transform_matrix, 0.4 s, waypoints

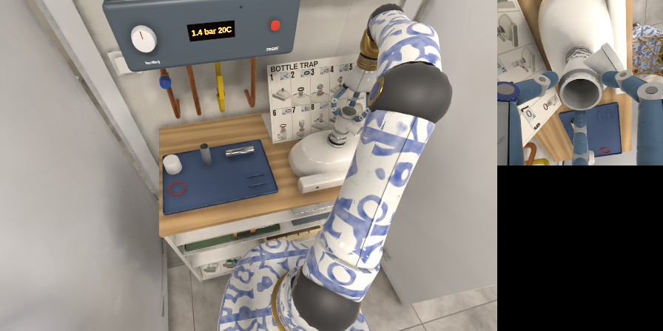R 543 -256 239, -2 -1 -100, -78 62 1, 60, tips 0 -38 147, 33 19 146, -33 19 146. Base. Camera 14 140 714, 60 -9 -80, -14 -99 0
matrix: -0.622 -0.783 -0.018 0.543 -0.783 0.622 -0.011 -0.256 0.020 0.007 -1.000 0.239; gripper: 0.060; thumb: 0.000 -0.038 0.147; index: 0.033 0.019 0.146; middle: -0.033 0.019 0.146
base: 0.000 0.000 0.000

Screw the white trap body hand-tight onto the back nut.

matrix: -0.297 -0.955 -0.016 0.542 -0.955 0.297 -0.010 -0.257 0.014 0.012 -1.000 0.237
